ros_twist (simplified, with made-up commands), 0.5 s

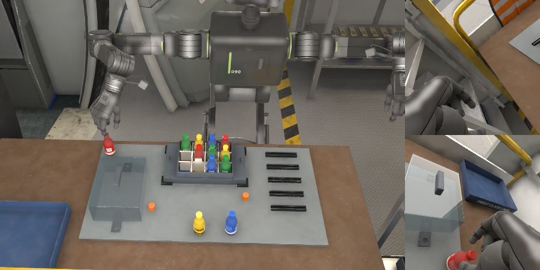R 424 -463 133, 5 -2 -100, 87 -50 5, 19, tips 15 23 124, 15 71 126, 6 43 73, -10 40 66, -21 39 60. L 400 430 212, 6 0 -100, -100 1 -6, 20, tips 15 -22 124, 15 -72 126, 7 -43 74, -10 -40 66, -21 -39 59. Base. Camera 1336 -132 1087, -69 -2 -73, -3 100 0

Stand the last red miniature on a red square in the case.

right_twist: {linear: {x: -0.003, y: -0.026, z: -0.002}, angular: {x: 0.00, y: 0.00, z: 0.00}}
right_gripper: {position: 0.018}
right_thumb: {thumb_x: 0.000, thumb_y: 0.000, thumb_z: 0.000}
right_index: {index_x: 0.000, index_y: 0.000, index_z: 0.000}
right_middle: {middle_x: 0.000, middle_y: 0.000, middle_z: 0.000}
right_ring: {ring_x: 0.000, ring_y: 0.000, ring_z: 0.000}
right_little: {little_x: 0.000, little_y: 0.000, little_z: 0.000}
left_twist: {linear: {x: 0.000, y: 0.000, z: 0.000}, angular: {x: 0.00, y: 0.00, z: 0.00}}
left_gripper: {position: 0.020}
left_thumb: {thumb_x: 0.000, thumb_y: 0.000, thumb_z: 0.000}
left_index: {index_x: 0.000, index_y: 0.000, index_z: 0.000}
left_middle: {middle_x: 0.000, middle_y: 0.000, middle_z: 0.000}
left_ring: {ring_x: 0.000, ring_y: 0.000, ring_z: 0.000}
left_little: {little_x: 0.000, little_y: 0.000, little_z: 0.000}
cmd_vel: {linear: {x: 0.000, y: 0.000}, angular: {z: 0.000}}
